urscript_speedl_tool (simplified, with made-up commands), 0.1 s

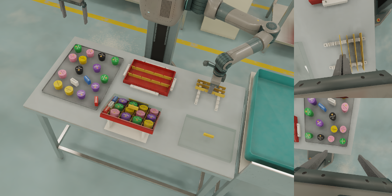R -343 1043 1294, 0 100 0, -94 0 33, 128. L 479 1220 935, 0 100 0, 33 0 94, 2. Base. Camera 1277, 7 81 58, 100 -8 0

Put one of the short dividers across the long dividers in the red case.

right: speedl(in_tool([0.000, 0.000, 0.000, 0.00, 0.00, 0.00]), a=5)
right: rq_move(0)
left: speedl(in_tool([0.214, -0.018, -0.022, 0.01, 0.00, 0.79]), a=5)
left: rq_move(255)
set_base([0.000, 0.000, 0.00])
